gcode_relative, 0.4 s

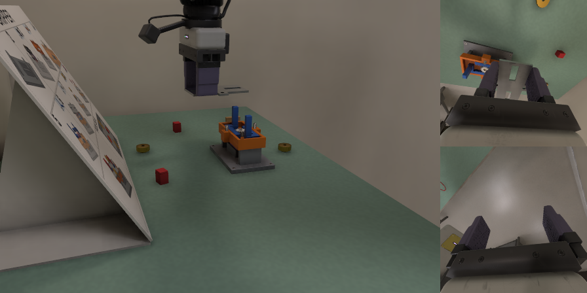R 445 68 321, -4 14 -99, 88 -46 -10, 94. L 565 453 130, 4 2 -100, 100 8 4, 49. Base. Camera -124 658 264, 89 -31 -33, -33 -94 1

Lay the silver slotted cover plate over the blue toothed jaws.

T2 G91 G1 X-11.2 Y-25.8 Z8.8 A3.0 B-0.5 C-35.3 S39.5
